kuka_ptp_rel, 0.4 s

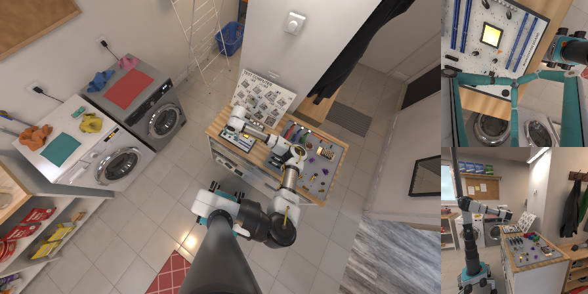R joints 72 12 -83 101 73 -97 -71, 505 96 70, 0 0 -100, -93 36 0, 13, tips 0 -12 166, 11 6 167, -12 7 167. Torso joints 420. Base. Camera 38 15 1059, 33 14 -93, 37 -93 0

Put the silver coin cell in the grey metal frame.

PTP_REL {A1 -0.34, A2 -8.91, A3 -1.55, A4 -11.66, A5 -1.56, A6 2.45, A7 -2.22}
GRIP(0.0)
SET_middle({middle_x 0.0, middle_y -1.0, middle_z -0.5})
